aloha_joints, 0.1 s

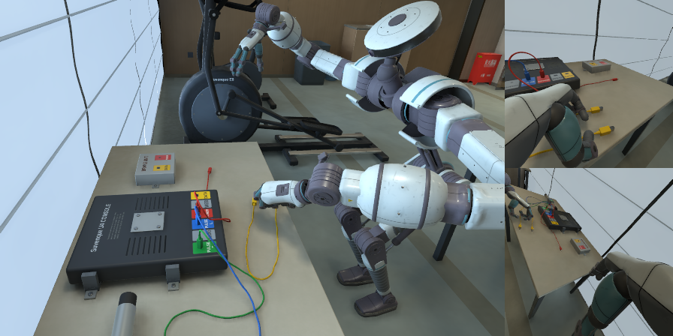R joints 126 82 -57 118 -80 81 -171, 603 -382 289, 0 0 -100, 87 50 0, 119, tips 21 -14 152, 30 130 154, 6 130 154. L joints 112 81 -83 116 109 -40 16, 655 281 35, -18 -54 -82, -95 31 0, 12, tips 24 -36 133, 26 -81 135, 9 -54 92. Torso joints 270. Base. Camera 947 1106 635, -22 -85 -48, -97 22 5
[1.961, 1.409, -1.456, 2.021, 1.900, -0.690, 0.288, 0.10, 0.024, -0.036, 0.133, 0.026, -0.081, 0.135, 0.009, -0.054, 0.092, 2.200, 1.433, -0.999, 2.065, -1.394, 1.421, -2.980, 1.00, 0.021, -0.014, 0.152, 0.030, 0.130, 0.154, 0.006, 0.130, 0.154, 0.270, 0.000, 0.000, 0.000]

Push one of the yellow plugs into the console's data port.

[1.958, 1.406, -1.458, 2.030, 1.885, -0.683, 0.303, 0.10, 0.024, -0.035, 0.133, 0.026, -0.082, 0.135, 0.009, -0.054, 0.092, 2.200, 1.433, -0.999, 2.065, -1.394, 1.421, -2.980, 1.00, 0.021, -0.014, 0.152, 0.030, 0.130, 0.154, 0.006, 0.130, 0.155, 0.270, 0.000, 0.000, 0.000]
